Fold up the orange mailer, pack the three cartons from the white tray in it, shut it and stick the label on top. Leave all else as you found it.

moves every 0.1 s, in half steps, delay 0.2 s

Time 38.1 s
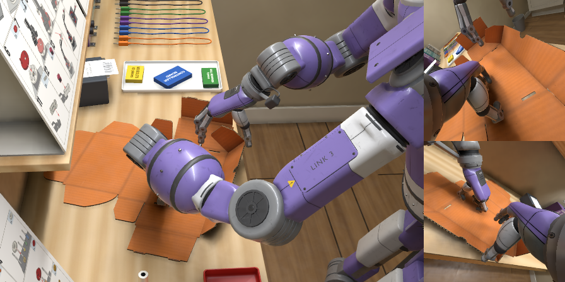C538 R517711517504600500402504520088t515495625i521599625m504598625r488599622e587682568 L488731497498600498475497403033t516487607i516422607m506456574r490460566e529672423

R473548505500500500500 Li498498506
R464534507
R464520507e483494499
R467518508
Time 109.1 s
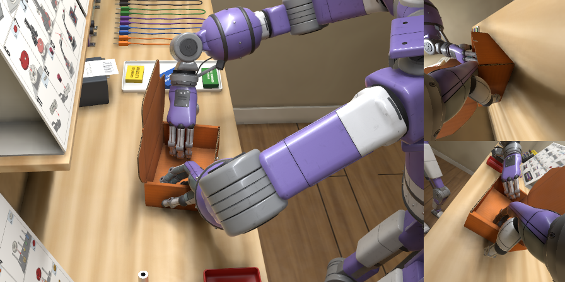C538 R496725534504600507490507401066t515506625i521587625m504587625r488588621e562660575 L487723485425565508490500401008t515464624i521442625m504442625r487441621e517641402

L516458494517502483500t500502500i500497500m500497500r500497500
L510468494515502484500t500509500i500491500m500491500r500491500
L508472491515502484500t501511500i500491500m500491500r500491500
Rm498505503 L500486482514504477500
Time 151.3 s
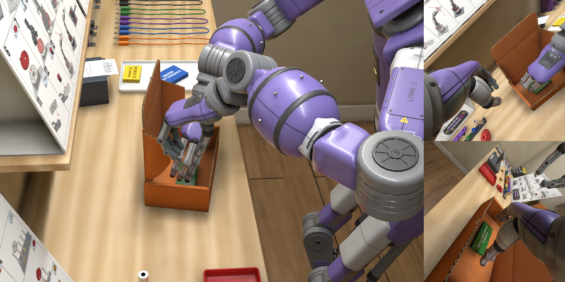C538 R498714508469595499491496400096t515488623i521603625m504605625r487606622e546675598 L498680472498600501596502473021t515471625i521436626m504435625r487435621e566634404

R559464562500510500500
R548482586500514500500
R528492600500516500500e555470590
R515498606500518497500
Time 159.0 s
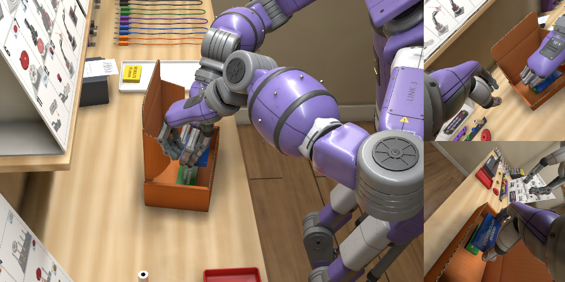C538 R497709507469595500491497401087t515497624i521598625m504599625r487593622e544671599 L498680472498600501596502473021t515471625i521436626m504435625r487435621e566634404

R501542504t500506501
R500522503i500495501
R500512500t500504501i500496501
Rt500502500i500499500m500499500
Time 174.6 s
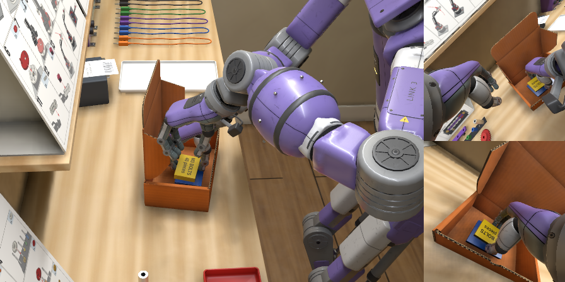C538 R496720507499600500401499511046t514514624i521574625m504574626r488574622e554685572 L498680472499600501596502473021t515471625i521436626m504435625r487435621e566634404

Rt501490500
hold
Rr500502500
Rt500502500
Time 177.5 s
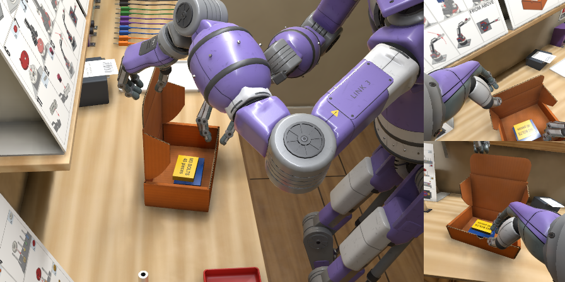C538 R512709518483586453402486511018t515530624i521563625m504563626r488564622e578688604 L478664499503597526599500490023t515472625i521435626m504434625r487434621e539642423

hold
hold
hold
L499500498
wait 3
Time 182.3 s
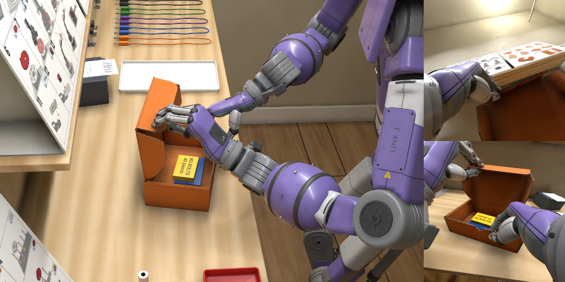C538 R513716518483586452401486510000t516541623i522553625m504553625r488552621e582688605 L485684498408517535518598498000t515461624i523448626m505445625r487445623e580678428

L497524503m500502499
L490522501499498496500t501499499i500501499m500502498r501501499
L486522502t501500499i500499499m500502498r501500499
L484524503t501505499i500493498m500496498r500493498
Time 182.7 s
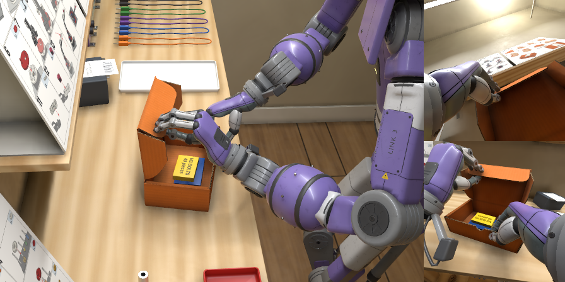C538 R513716518483586452401486510000t516541623i519553625m504553625r488552621e582688605 L485688499404515525515599499008t515465625i522444627m505440626r487441624e582683433

R501510502 L486522502t500501499i499494498m499501498r500497499
R500504500499502498500 L499514498t500506500i499490497m499497498r501494498
R497498500497502500500t500518492i501488495m500493497r500497499 L514502498502500496500i499494499r501497498
Rt500506498i501496499m500498499r500499500 L536484495499498487500t500509501i499492501m499494498r501493498
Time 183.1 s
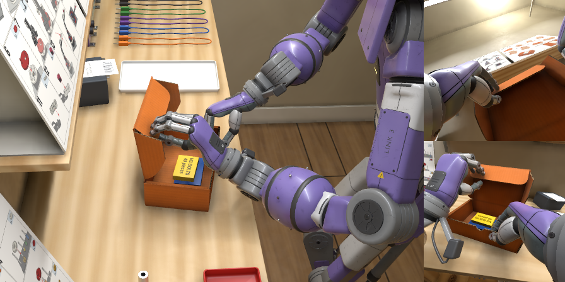C538 R513716518483586452401486510000t516541623i519553625m504553625r488552621e582688605 L483691499404516524516599498018t515469624i522438625m505433626r487435623e580684435

Rt501500500i500501500m500501500r500501500 L552464492497498476500t500505500i500497501r500496500
Rt501500500i499502500r500502500 L554448492498500473500t500507500i500495501m499493499r499494501
Rt501502500i499500500r500500499 L546444495497500476500i500496500m500496500
Rt500501500i499500500r500501500 L534450497499500480500t500503500i500497500m500500501
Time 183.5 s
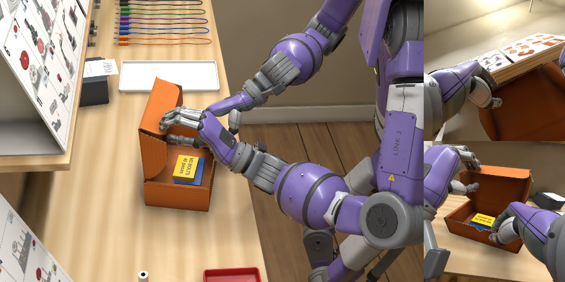C538 R512716518483586451401487510000t515539624i520554625m504553625r487552622e582688605 L490688498406525524525597498032t515476625i521429625m504428624r488429621e587681430

Rt500498500i499503500m500504500r500504500 L526462499498500486500i500499500m501502501
Rt500491499i501509500m500510500r500509500 L513482499
Rt500490499i502508500r500509500 L504494499
Rt500493500r500507500
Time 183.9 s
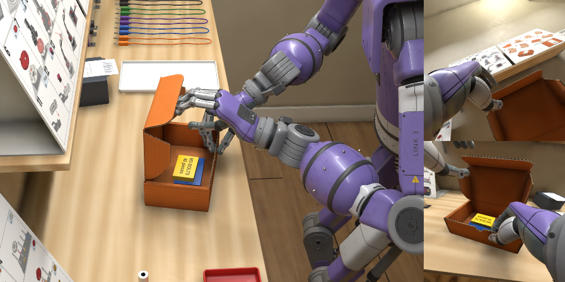C538 R512716518483585451401487510002t515538624i518556625m504555625r487555621e582688605 L498678497411539523540592496039t515480624i521426625m504425625r487426622e595677424

hold
Rt500500501i501500500
Ri501500500
R500498500t499500500i501501500m500501500r500501500 L498500501500500497500t500503500i500497500m500497500r500497500
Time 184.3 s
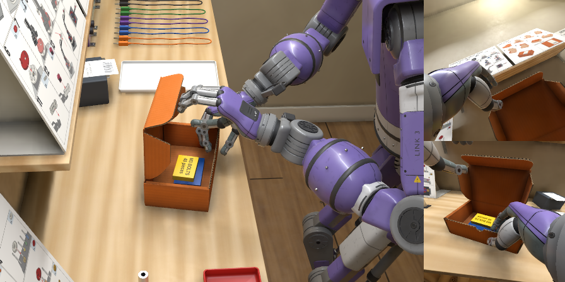C538 R512716518483586451401487511020t515529624i520563625m504564625r487564621e582688605 L499677497411540523540592496039t515480624i521426625m504426625r487426622e595676424

R500484500 L495486504497500484500t500504500
R500468500t500499500e487494503 L491470508495498470500
R500454500e481494503 L470462518493498464500
R502448506e482492507 L447464525491498463500
R509448537501498504500e497480540 L443468529493498461500
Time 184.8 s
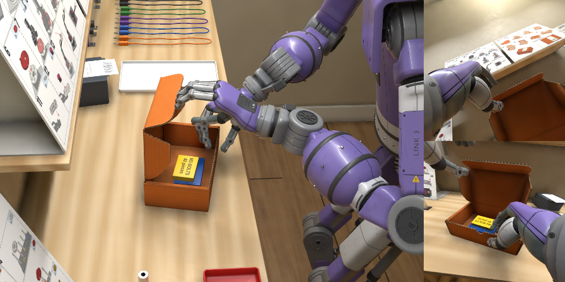C538 R512712518483585451401486511021t515529624i521564625m504565625r487565621e581688605 L498674498416549522550587495045t515483624i521423625m504423625r487423622e593676423

R516454573502496509500 L453470528493500461500
R515464593503492513500 L471476525491500460500
R503472598504488520500 L487480519491498463500
R496482602504486523500 L502486511491498463500e424480529
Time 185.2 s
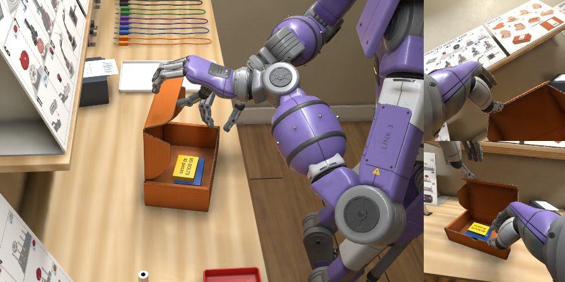C538 R514702525481585452402483509021t515529624i521564625m504565625r487565621e580683613 L487668503432571517571570491046t515484624i521423625m504423625r487423622e570676428

R495486607503486524500 L508490506493498461500
R497488603503486524500e545384585 L502494506493498461500
R495494597505486524500e541396562 L491498508491498463500
R469500583505486524500e526436533 L477502510491498463500
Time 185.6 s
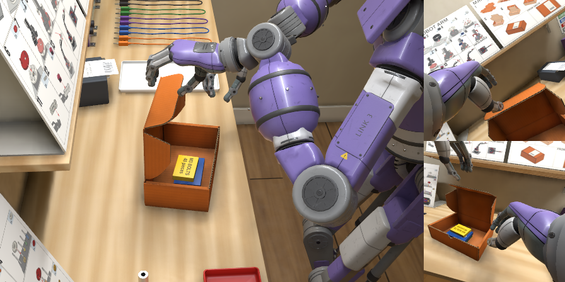C538 R514697547472583452405468500021t515529624i521564625m504565625r487565621e590664635 L487665506454588512587547489046t515484624i521423625m504423625r487423622e553672435

R442504577505486524500 L467506510491498463500
R426508570504486523500 L465514512491498463500
R419506565504486523500 L468518512493498461500
R419506562505488524500 L471522509493498464500
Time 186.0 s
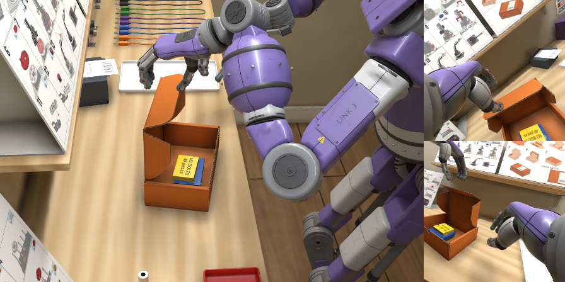C538 R507696566463579451413452488021t515529624i521564625m504565625r487565621e595649644 L485666507480598505597521488046t515484624i521423625m504423625r487423622e540667444

R421506561504490526500 L474526507494498468500
R431506555504500526500 L484538503496498480500
R440506547505512527500 L494550500t500498500i500502500m500502500r500501500
R445506543506520529500 L504552499t500494500m500501500
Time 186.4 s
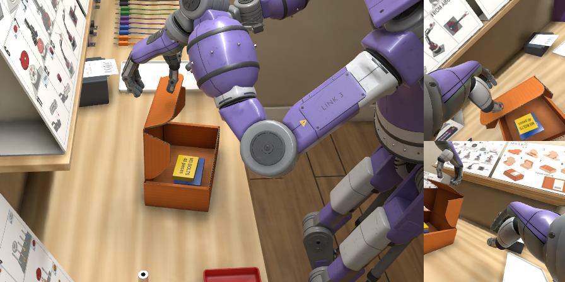C538 R490697580454573450425438479021t515529624i521564625m504565625r487565621e595659639 L479671509507600500599493489046t515484624i521423625m504423625r487423622e532663453

R443506541506520529500 L510544496500500500500t500497500m500502500r500502500
R442510543506520529500 L519534497499500496500t500495500i500502500r500503500
R441514538505520527500 L524526497499500493500t501488498i500507499m500504499r500503500
R441522533505520527500 L529522496500500503500t501480495i499512498m500506499
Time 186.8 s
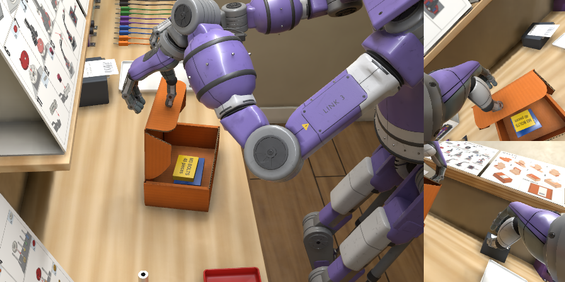C538 R476698590435563459437424483021t515529624i521564625m504565625r487565621e594675626 L480681509511599499599489489042t515481624i521425625m504424625r487424622e535667452

R442532524505518527500 L533522495503500516500t502480495i499511498m500506499r500505500
R451540508504514520500 L543526494504500526500t500509502i500496501m500499501r501500500
R459542496502508511500 L553532494503500531500t500514503i501494501r500499500
R469534492502506506500 L554536495503500534500t499517503i501493501e573528450
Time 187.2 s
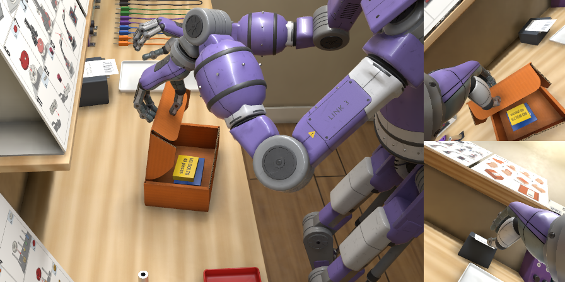C538 R463702598418550471452413487021t515529624i521564625m504565625r487565621e585688606 L485685509508600499599492489022t515468622i520432624m504430624r487428622e540670449

R478526493 L551538495503500534500t500511501m500499500r500499500
R489514496 L547542493503500534500t500506500
R497506500500500500500 L541542496503500534500t500502500i500501500
L528528499503500524500t500497500r500501500
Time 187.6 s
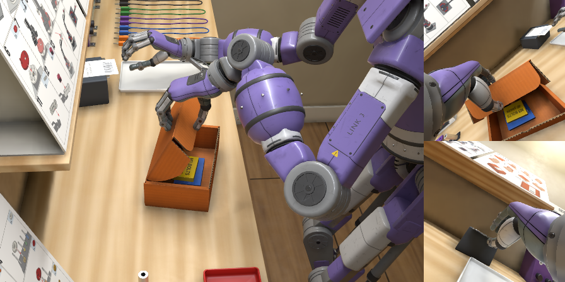C538 R456709597414545475457411488021t515529624i521564625m504565625r487565621e575690597 L495691507484599502598516489044t515484625i521425625m504426625r487427622e555677439

Lt500487499i499504500m500502500r500504500
Lt501486498
L500502500t501488498i500504499r500502499
Li500505499m500504499r500503499
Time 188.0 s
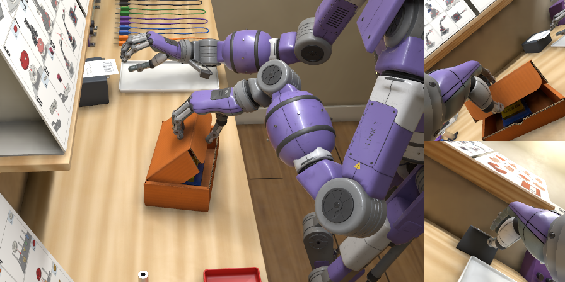C538 R456710597414544475457410488021t515529624i521564625m504565625r487565621e574690596 L500697507468595503594532490046t515486625i521425626m504425625r488427622e566679435

hold
Lr500502500
R500500503
hold
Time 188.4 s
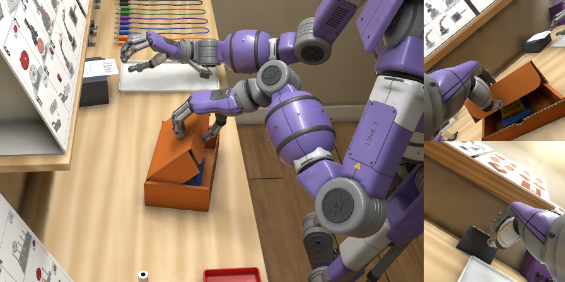C538 R456710597414545475457411488021t515529624i521564625m504565625r487565621e574690596 L500697507468595503594532490038t515479624i521426625m504426625r487428621e566679435

Lt500495500r500502500
hold
hold
L511522498503500516500t500497500i500502500m500501500r500501500
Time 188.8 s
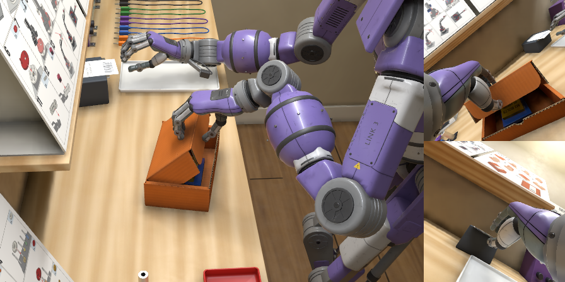C538 R456710597414545475457411488021t515529624i521564625m504565625r487565621e574690596 L500697507468595503594532490038t515479624i521427625m504427625r487428622e566679434

L523540499505500530500t500499500i500501500
R502500499 L527546498503500531500t500501499i500499500m500499500r500499500
L520540499501500526500t500499499m500499500r500499500
L511530501e526500493
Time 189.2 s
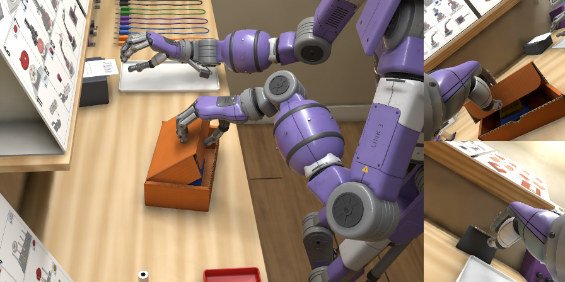C538 R456710597414545475457411488021t515529624i521564625m504565625r487565621e574690596 L502700507458591505590542491038t515480625i521427625m504427625r487429622e573680432

L506520500i500502500r500501500e506498495
L504514499499500493500t501491499i500505499m500502500
L507512499500500484500t500493500i500503500
L504508499499500474500t500499500i500501500m500501500r500500499
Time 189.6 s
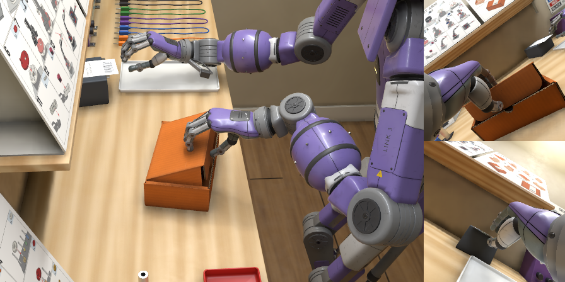C538 R456710597414545475457410488021t515529624i521564625m504565625r487565621e574690596 L505706506448585505585553491042t515483624i521426625m504426625r487428622e580681431

L507508499497500466500t500503500i500499500m500501500r500499500
L509510498495500464500t500504500i500498500m500500499r500498500
L510514499495500467500t500502500i500500499m500502499r500500501
L510514499498500470500t500501500i500499500m500502499r500499500
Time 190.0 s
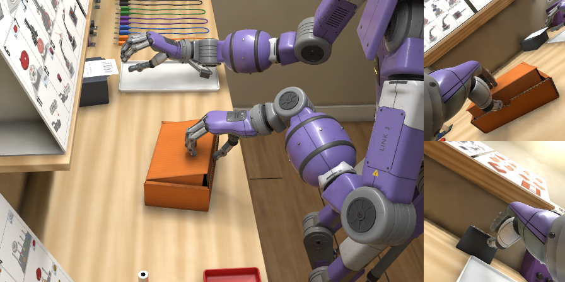C538 R456710597414545475457411488021t515529624i521564625m504565625r487565621e574690596 L507708506463593504592537490041t515481624i521426625m504424625r487428621e577681432

L508512501499500474500t500504500i500497500m500499500r500497500
L506512500497500481500t500507500i500491500m500492500r500488500
L504510499498500489500i500492500m500491500
L502508499499500493500i500492500m500492500
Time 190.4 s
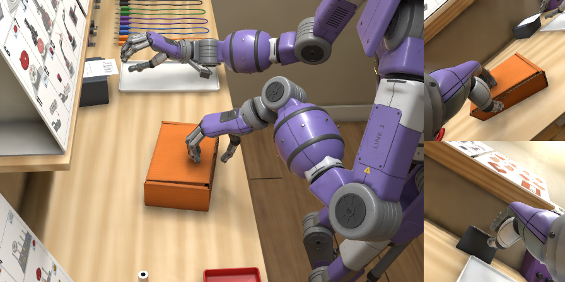C538 R456710597414545475457411488021t515529624i521564625m504565625r487565621e574690596 L510711506484599502598517490045t515484624i521424625m504423625r487426622e572681434

Lm500495501
L499492498500500500500m500499501
L500474500e486494496
L498446501i500501500m500502500e473490500
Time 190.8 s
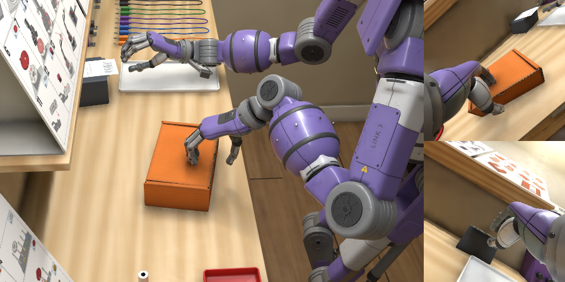C538 R456710597414545475457411488021t515529624i521564625m504565625r487565621e574690596 L510712506490599501599510489060t515489624i521415625m504415625r487416622e571681434

L500428500i500502500m500502500
L500450500i500503500m500502500
Li500502500
hold
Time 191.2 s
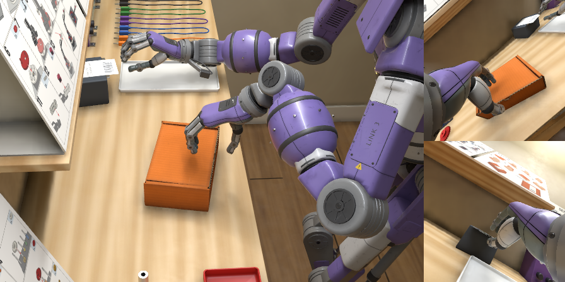C538 R456710597414545475457410488021t515529624i521564625m504565625r487565621e574690596 L510702506489599501599511489060t515490624i521415625m504415625r487416622e566679435

hold
R473502494500502500500t500503500m500499500r500498500 L491498484499516498500t500494500i500506500m500506500r500506500
R451506487t500507498i500497499m500498499r500496500 L482494468497530497500t500488500i500511500m500511500r500511500
R449504484t500504500i500496500m500496500 L477492459497536497500t500496500i500502500m500501500r500506500
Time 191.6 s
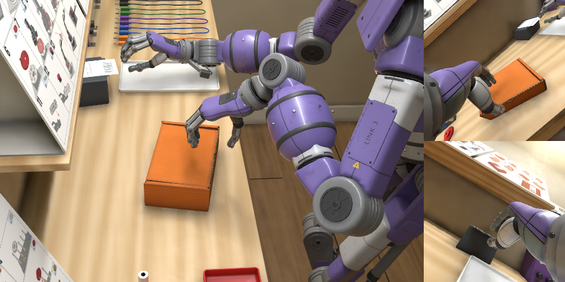C538 R456710597414545475457411488021t515529624i521564625m504565625r487565621e574690596 L510700506489599501599511489059t515490624i521417625m504416625r487416622e565679435

R465504488t500503499i500499500m500499500r500496500 L479492460499536498500t501492499i500504499m500501499r500505499
R483500496t500498501i500501501m500499501r500499500 L480490462499536498500t500499500i500503500m500504500r500504499
Rt500503500i500496500m500495500r500495500 L479490460499536496500t500497500m500505500r500504500
Rt500502501i500496500m500495500 L477492459499536496500t500498501i500503501m500505501
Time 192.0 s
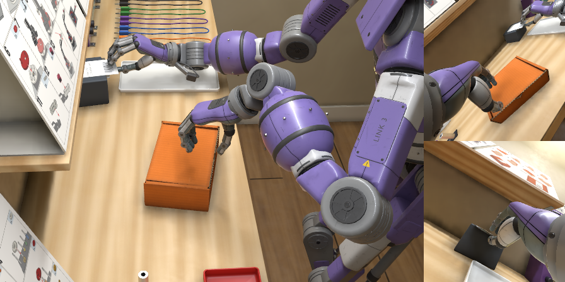C538 R447711594414544476457410489013t515534624i521562625m504562625r487561621e564687594 L506699498491600501593509466045t515482624i521423625m504422625r487424622e566669422

Rt500504500i500495500m500494500r500495500 L477492459499538498500t500496500i500501500m500500499
Rt500504500i500496500m500495500r500495500 L479492460499536498500t500491498i500505499m500502499
Rt500505500i500495500m500495500r500495500 L479492460499536498500t499500500i500501500m500501500
Ri500495500m500495500r500496500 L479492460499536496500t500502500
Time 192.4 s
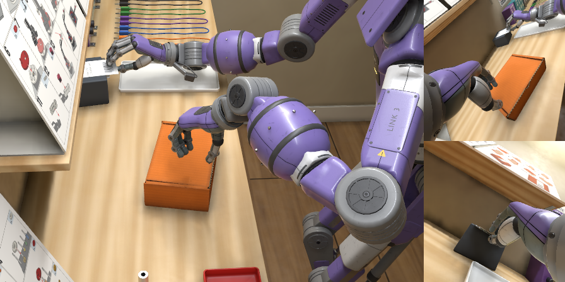C538 R446711594414545476457410489007t515536624i521558625m504557625r487556621e563687593 L502697490494600502581506442036t515478624i521428625m504427626r487428622e566656413

Rt500505500i500495500m500499500 L479492460499536496500t500504501
R500496500t500504498i500498499m500498498 L476492460497538497500
R501490502t501510496i499496498m500497498 L477494462497538497500
R504482502500500503500t501514494i499494496m500495497r501497499e511506498 L477492462497538497500
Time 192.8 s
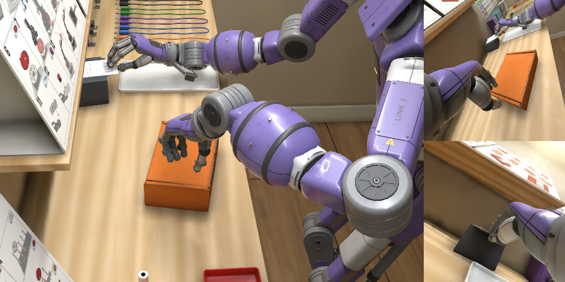C538 R446711594414544476457410489002t515538625i521554626m504554627r487552622e563687594 L498695482497600502563504422034t515477624i521429625m504428625r487428622e565648409

R511474504t501514495i499493497e517508498 L480492462499536498500
R518460506498500507500m501495498e528510505 L482492460499536498500
R522444507498500510500t501511496i499492497e533510511 L481492463497534497500
R532438509497500508500t501510497 L487496479497522497500
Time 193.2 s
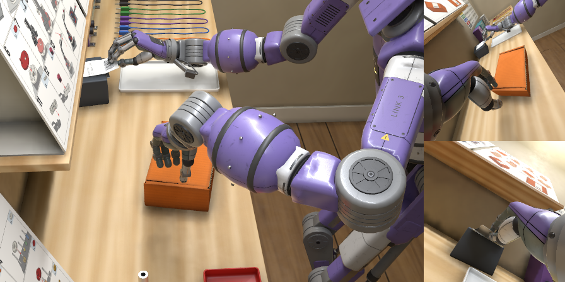C538 R447707595413544476458410489000t515542623i521553625m503553625r488550621e566688594 L493694473499600501540502408034t515478624i521429625m504428625r487428622e562646409

R543432513498500507500
R553444512
R552460514
R532480509
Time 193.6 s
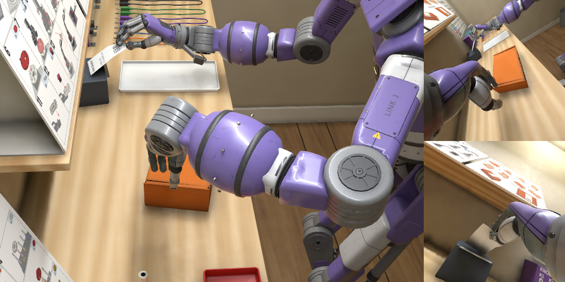C538 R454694597411538476463408490000t515542624i520554625m504553625r488549621e575690598 L490692468500600500524500403034t515478624i521429625m504428625r487428622e558646411

R511492504
R500498500
R500500500498500501500
hold
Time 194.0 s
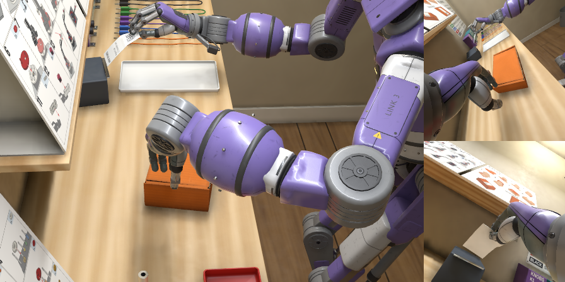C538 R461689598411538476464407490000t515542624i520554625m504553625r488549621e584690602 L490692468500600500524500403034t515478624i521429625m504428625r487428622e558646411

hold
Re500494516
Re503486531
Re503482537
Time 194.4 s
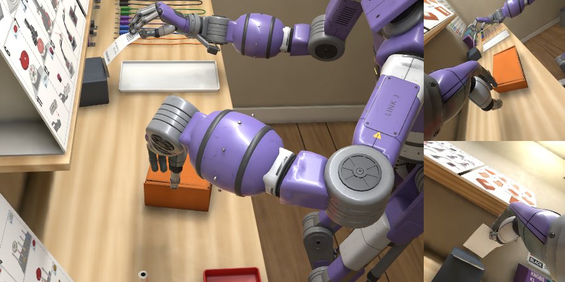C538 R461689598411537475464407491000t515542624i520554625m504553625r488549621e583690601 L490692468500600500524500403034t515478624i521429625m504428625r487428622e558646411

R500502500e502482536
Re500484534
Re499484533
Re498482531
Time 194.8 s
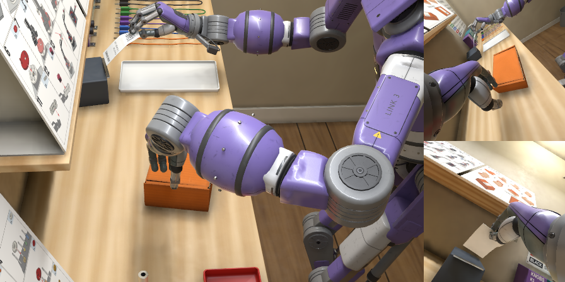C538 R461689599410537475464407491000t515542624i520554625m504553625r488549621e584687608 L490692468500600500524500403034t515478624i521429625m504428625r487428622e558646411

Re498480531
Re497480530
Re497478530
Re494478529
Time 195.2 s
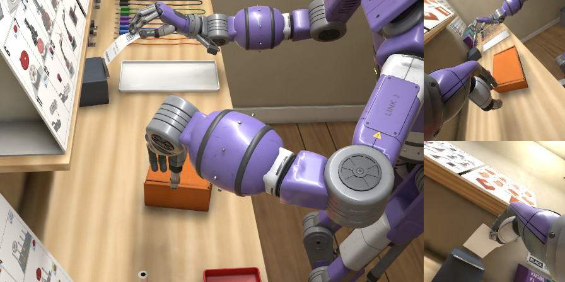C538 R461689598410537475464407491000t515542624i520554625m504553625r488549621e584683615 L490692468500600500524500403034t515478624i521429625m504428625r487428622e558646411

Re492478528
R500500500e492476528
Re490474528
Re488472529
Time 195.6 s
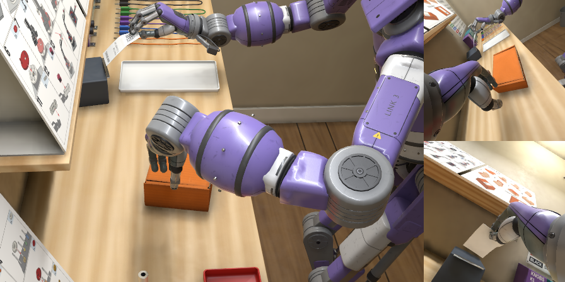C538 R461689598411537475464407490000t515542624i520554625m504553625r488549621e583678621 L490693468500600500524500403034t515478624i521429625m504428625r487428622e558646411

Re487470530
Re485468529
Re483466526
Re480464526
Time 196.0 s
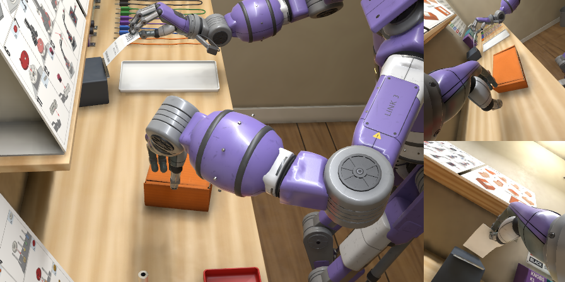C538 R461689598410537475464407491000t515542624i520554625m504553625r488549621e581672627 L490693468500600500524500403034t515478624i521429625m504428625r487428622e558646411

Re478462524
Re476462524
Re475462519
R505500493e479468516
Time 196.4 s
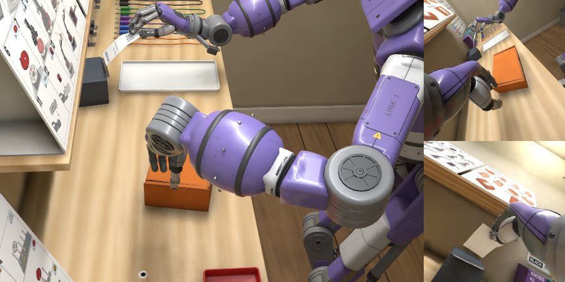C538 R461689598410537475464407491000t515542624i520554625m504553625r488549621e577665632 L490693468500600500524500403034t515478624i521429625m504428625r487428622e558646411

R525498465500504500500e502488509
R547500432500510500500e526514499
R560498413500514500500e533530490
R559496412501514502500
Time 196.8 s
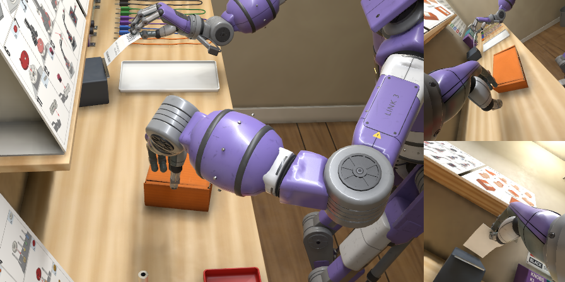C538 R463689596410537476464407491000t515542624i520554625m504553625r488549621e574659636 L490693468500600500524500403034t515478624i521429625m504428625r487428622e558646411

R560498411501512502500
R557496413500512503500
R559498412500514503500
R557498410501514502500
